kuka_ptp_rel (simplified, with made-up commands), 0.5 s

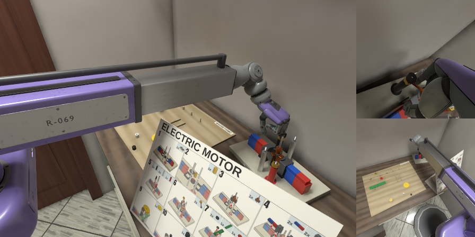R joints -1 84 269 -36 -70 74, 856 -84 113, 0 0 -100, 43 -90 0, 21, tips 15 22 122, 13 80 123, 6 36 86, -8 31 78, -18 32 70. Torso joints 696. Base. Camera 283 -422 584, 41 72 -57, 86 -51 -3

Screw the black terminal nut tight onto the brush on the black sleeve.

PTP_REL {A1 -0.59, A2 0.21, A3 24.0, A4 -0.06, A5 -0.51, A6 0.39}
GRIP(16.4)
SET_index({index_x 0.7, index_y -4.9, index_z -1.1})
SET_base({forward -0.4, left 0.0, turn_left 0.04})
